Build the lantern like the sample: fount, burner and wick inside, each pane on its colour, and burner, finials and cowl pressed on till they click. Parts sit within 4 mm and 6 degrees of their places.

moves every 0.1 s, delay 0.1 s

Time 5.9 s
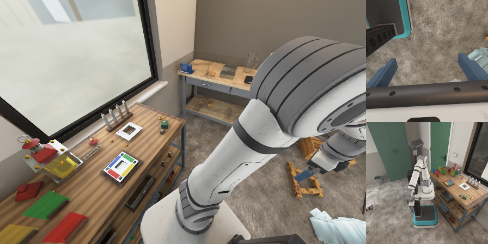C545 R617619302499600500583500555110e537520282

B516498593
B516498600
R499499501 B515496601
R501500500 B514496597
B513496590
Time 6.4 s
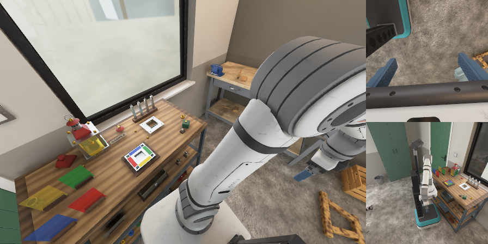C545 R617620302499600500583500555110e537520282

B509494579
B506493563
R503501498 B504495542
hold
hold
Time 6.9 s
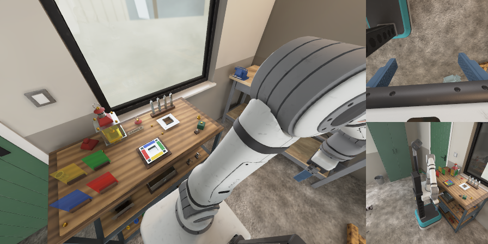C545 R617619302500600500583500555110e537520283

R502501498
hold
hold
hold
hold
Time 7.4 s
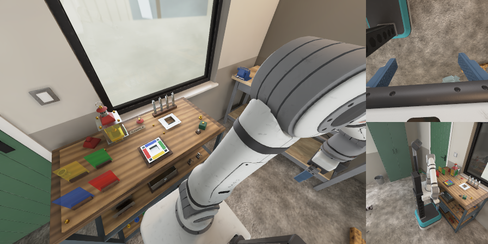C545 R617619301500600500583500555110e536520283

hold
hold
R500499501500500500460 B500500500
R497494504500500500460
R493489509500499500460
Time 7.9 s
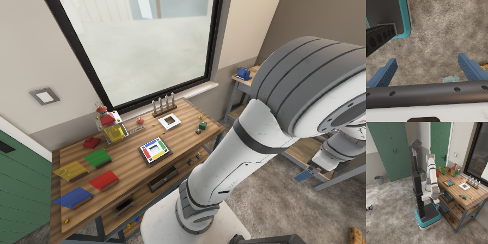C545 R617619302499600500583500555110e536520283

R486489520500498500460
R478492531500497500500
R472497540500495500500
R468501545500493500500
R466504547500492500500
